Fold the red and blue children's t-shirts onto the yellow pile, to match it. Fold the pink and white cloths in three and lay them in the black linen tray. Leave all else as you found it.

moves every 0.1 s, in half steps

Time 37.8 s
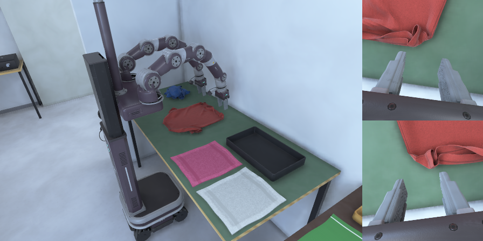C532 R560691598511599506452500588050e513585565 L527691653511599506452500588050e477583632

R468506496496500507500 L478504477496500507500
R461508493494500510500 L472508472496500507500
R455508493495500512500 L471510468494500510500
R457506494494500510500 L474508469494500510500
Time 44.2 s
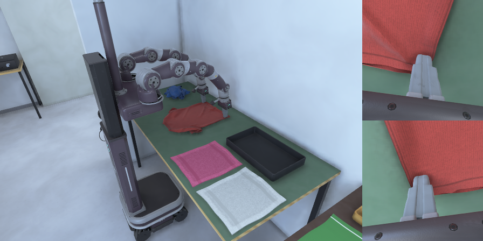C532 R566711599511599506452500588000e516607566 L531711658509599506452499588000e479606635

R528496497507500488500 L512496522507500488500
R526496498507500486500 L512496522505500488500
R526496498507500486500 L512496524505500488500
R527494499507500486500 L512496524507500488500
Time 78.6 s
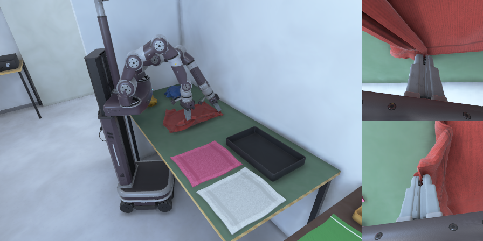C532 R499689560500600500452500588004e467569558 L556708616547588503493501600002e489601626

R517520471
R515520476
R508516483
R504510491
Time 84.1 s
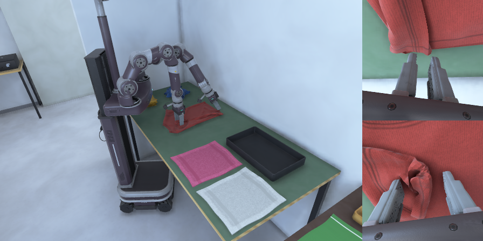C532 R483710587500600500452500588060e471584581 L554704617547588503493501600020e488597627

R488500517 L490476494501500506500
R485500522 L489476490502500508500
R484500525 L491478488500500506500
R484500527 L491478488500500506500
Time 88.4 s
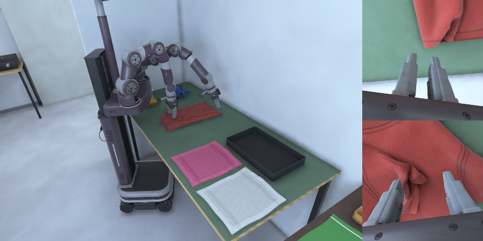C532 R470704606496600508453491588060e456580588 L553695607535594503494500600020e486593623

R503464489
R505464486498498499500
R506464482495500497500
R503466481495500497500
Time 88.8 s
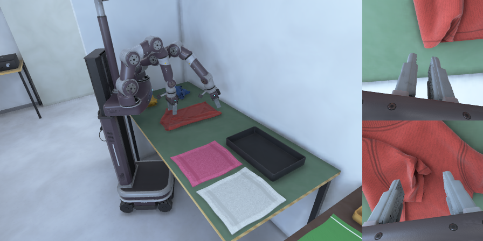C532 R472696603497600506452493588060e455573585 L553695607535594503494500600020e486593623

R503466481496500499500
R503466479496500499500
R504468476495500497500
R504468474495500497500
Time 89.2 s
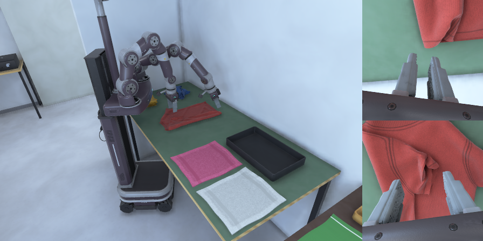C532 R473689598498600504452496588060e452567581 L553695607535594503494500600020e486593623

R502472477496500499500
R501476479496500499500
R502482485
R502490491498500499500
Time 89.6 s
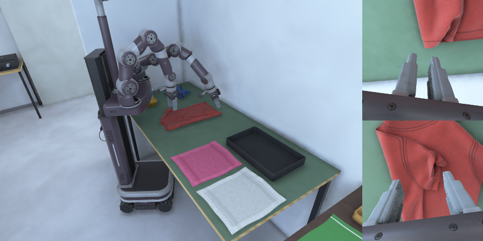C532 R474684594499600501452499588060e449563578 L553695607535594503494500600020e486593623

R499496496
hold
R498498500
hold
hold
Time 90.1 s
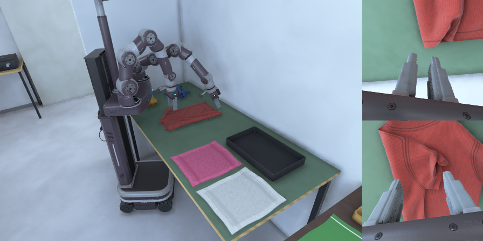C532 R474683593500600500452499588060e449563577 L553695607535594503494500600020e486593623

L500496502
L506494509501502498500
L511492518502502493500
L517488527506502490500
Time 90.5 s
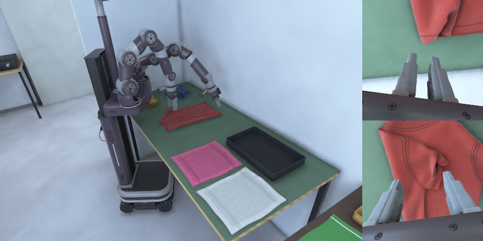C532 R474683593500600500452499588060e449563577 L555694609538592503495498600020e486592624

L521482534507504488500
L526478537506508484500
L526476539506510482500
L524476539504512483500
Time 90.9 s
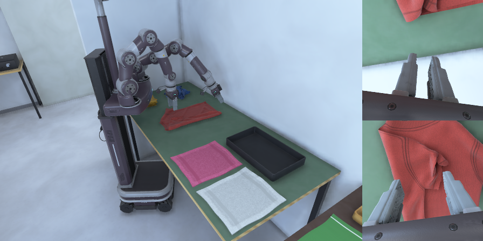C532 R474683593500600500452499588060e449563577 L561690618549587505501494600020e486590628

L521474536502516485500
L512478532503520487500
L503482528501522489500
L489486523499524496500
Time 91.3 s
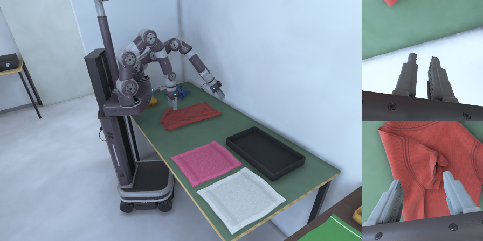C532 R474683593500600500452499588060e449563577 L563686624556583497515493599020e486586634

L475492523499526502500
L458502523498526509500
L442510525498526515500
L429516530501526520500
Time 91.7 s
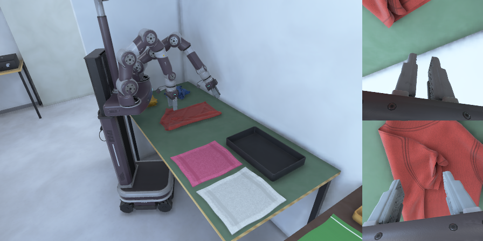C532 R474683593500600500452499588060e449563577 L554686629547587485535497594020e484582642

L419520537504524526500
L410522543507520529500
L405522551510516531500
L408518554512514530500
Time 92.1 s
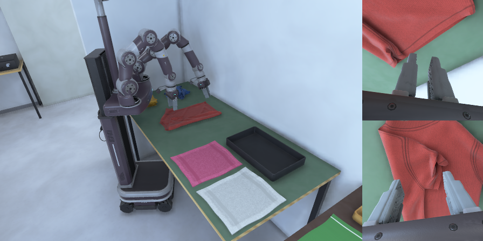C532 R474683593500600500452499588060e449563577 L535691639526595485549501587020e482578648

L413514557514510530500
L420512557515508527500
L431506554516508523500
L442504548515506519500
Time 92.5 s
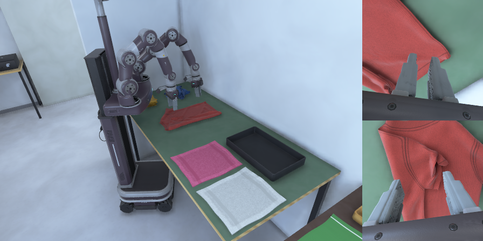C532 R474683593500600500452500588060e449563577 L519693651507600494554502584020e480575653

L456502538514504515500
L468500529511502512500
L482498517
L493498506502500501500
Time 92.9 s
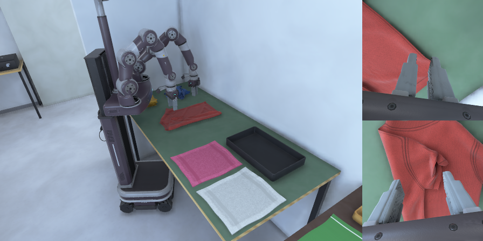C532 R474683593500600500452500588060e449563577 L513693657500600499555500583020e480574655

L498498500
hold
hold
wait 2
L499498496
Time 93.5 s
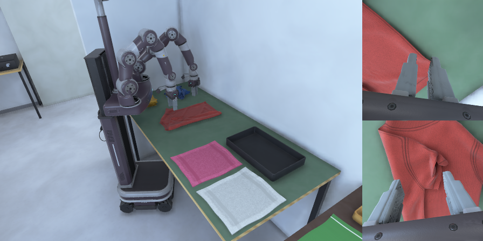C532 R474683593500600500452500588060e449563577 L513693657500600500555500583020e480574654

hold
hold
hold
R508500500500502498472 L498498499500500500513
R521502501501504496500
